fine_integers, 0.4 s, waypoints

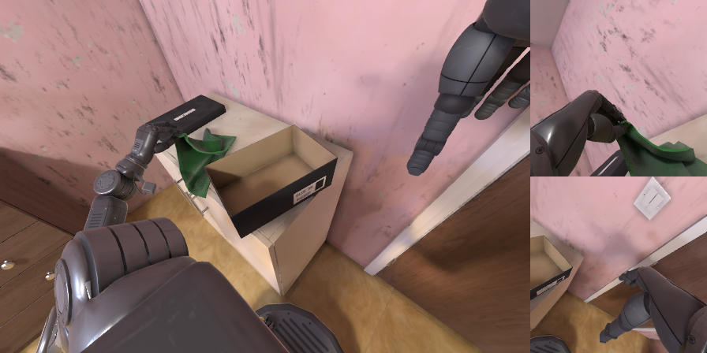R 364 52 344, 0 0 -100, 100 0 0, 96, tips 15 -12 123, 21 106 124, 4 106 125, -13 107 122, -28 104 102. L 274 628 143, 88 24 -40, -39 -11 -92, 0, tips 15 -37 126, 22 -51 126, 4 -49 126, -12 -47 122, -28 -49 109. Camera 129 60 483, 42 50 -76, 68 -72 -11
36430,5224,34361,22197,22225,-13,9600,1492,-1202,12307,2112,10563,12425,393,10631,12533,-1256,10666,12163,-2816,10434,10224,27447,62834,14301,-16599,12637,-8274,0,1508,-3720,12557,2194,-5091,12580,394,-4912,12644,-1234,-4712,12195,-2804,-4881,10878

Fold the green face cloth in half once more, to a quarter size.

36425,5212,34361,22205,22234,-10,9600,1492,-1200,12307,2112,10562,12425,393,10631,12533,-1256,10666,12164,-2816,10434,10224,25287,60245,11844,-16620,12622,-8203,0,1597,-5411,11987,2044,-4170,12243,449,-4335,12345,-1233,-4732,12193,-2779,-4958,10921
